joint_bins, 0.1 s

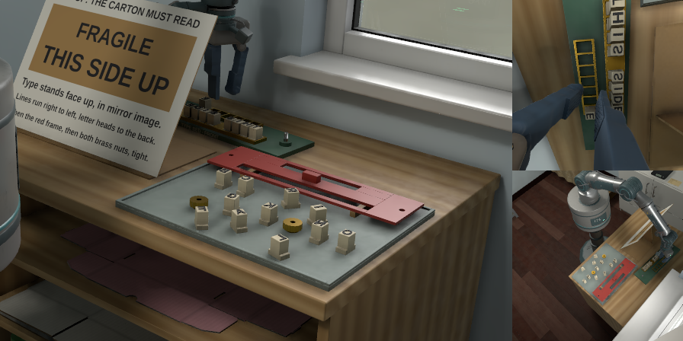R joints -19 68 64 0 48 -64, 692 231 70, 0 -1 -100, -99 12 0, 25. Torso joints 349. Base. Camera -241 -1151 576, 56 74 -37, 81 -58 6

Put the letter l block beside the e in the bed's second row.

136 125 134 128 125 162 71 128 128 128 128
